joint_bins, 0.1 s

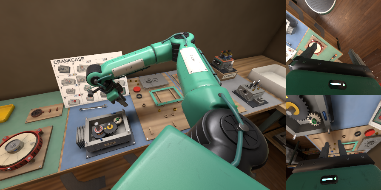R joints 99 53 -108 113 -88 106 0, 480 -340 134, -26 -40 -88, 85 -52 -1, 30. L joints 151 55 -124 109 126 -99 46, 465 316 427, 0 0 -100, 0 100 0, 110. Torso joints 631. Base. Head -49 42. Camera 109 -63 598, 49 -55 -68, -75 -66 0

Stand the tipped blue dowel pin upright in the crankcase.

128 115 122 121 132 125 132 70 128 128 128 128 128 128 128 255 128 128 128 128 128 128
